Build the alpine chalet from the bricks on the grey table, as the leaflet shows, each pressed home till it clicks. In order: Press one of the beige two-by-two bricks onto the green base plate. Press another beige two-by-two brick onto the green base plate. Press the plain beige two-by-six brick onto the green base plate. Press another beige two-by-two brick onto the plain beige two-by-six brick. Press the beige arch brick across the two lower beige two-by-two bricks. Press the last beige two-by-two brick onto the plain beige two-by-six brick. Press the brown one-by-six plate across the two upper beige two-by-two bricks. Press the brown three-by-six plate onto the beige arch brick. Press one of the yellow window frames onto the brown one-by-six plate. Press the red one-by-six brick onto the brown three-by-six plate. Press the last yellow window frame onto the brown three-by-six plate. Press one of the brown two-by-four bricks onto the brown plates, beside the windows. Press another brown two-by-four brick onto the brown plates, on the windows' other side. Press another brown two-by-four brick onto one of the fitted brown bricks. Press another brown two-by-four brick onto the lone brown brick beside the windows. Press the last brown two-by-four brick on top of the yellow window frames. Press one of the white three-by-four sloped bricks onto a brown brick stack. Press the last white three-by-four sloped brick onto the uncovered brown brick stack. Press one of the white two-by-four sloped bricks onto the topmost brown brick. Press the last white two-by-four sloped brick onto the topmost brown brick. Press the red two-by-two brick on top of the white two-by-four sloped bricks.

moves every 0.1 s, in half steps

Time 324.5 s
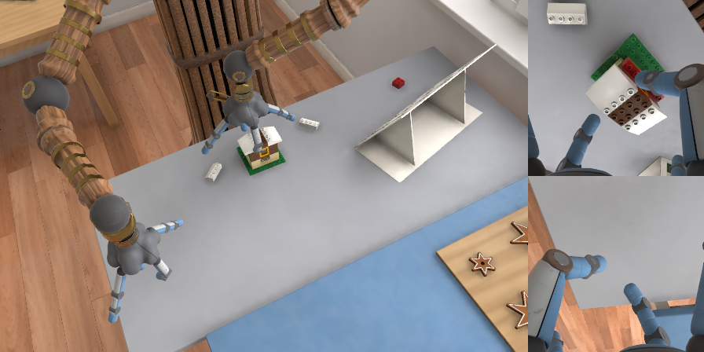C554 R395766375500600500589500454041t500469679i644500659m500530678r354500658e338689463 L460765484499600500459500591076t500548678i646500658m500452679r354500657e550643500

L553470542500476500500e557480532
L574484560500468500500e569488544
L586496570500462500500e580496556
L590502575502460498500e584504564
L592502575502460498500e584502572
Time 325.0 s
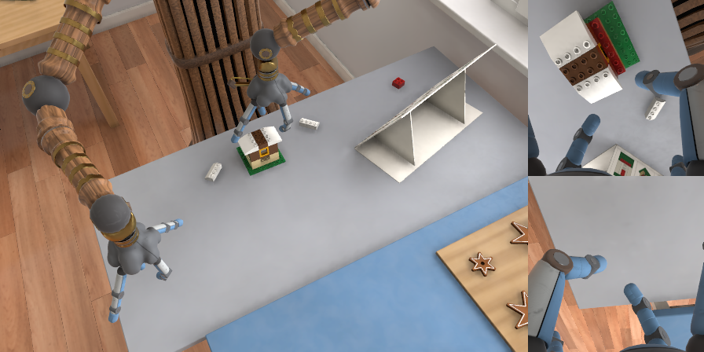C554 R395766375500600500589500454041t500469679i644500659m500530678r354500658e338689463 L479761499499600499433500575076t500548678i646500658m500452679r354500657e570640514

L592502573502458498500e584500580
L588508571502460498500e576508584
L578518564500466498500e566512580
L564538554500472498500e546526565
L549564539502478498500e532554555
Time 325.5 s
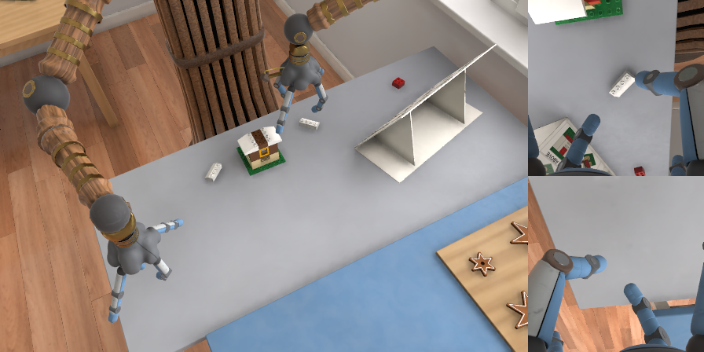C554 R395765375500600500589500454041t500469679i644500659m500530678r354500658e338689463 L501765516500600499412500548076t500548678i646500658m500452679r354500657e590644536

L531576527502486500500e526590563
L518572517500492500500e520608571
L510554510e508588554
L504534506e499550526
L502518504e498520508
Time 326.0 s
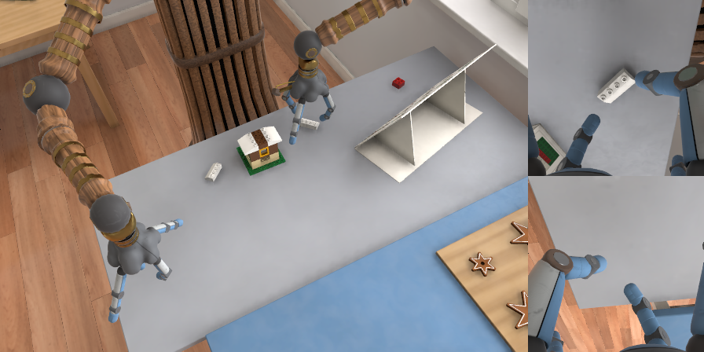C554 R395765375500600500589500454041t500469679i644500659m500530678r354500658e338689463 L506782520500600500409499541076t500548678i646500658m500452679r354500657e594665551

Le498504500
hold
hold
hold
L500506502
L500516502
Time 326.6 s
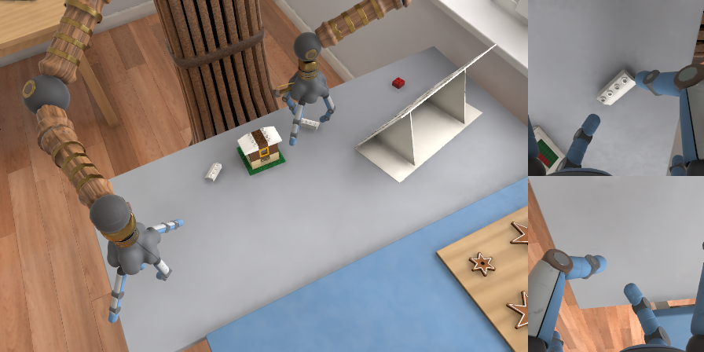C554 R395766375500600500589500454041t500469679i644500659m500530678r354500658e338689462 L506783520500600500409500541076t500548678i646500658m500452679r354500657e594666551

L500526502e496534516
L500532502e497550532
L502526502e497538524
L502516504
hold
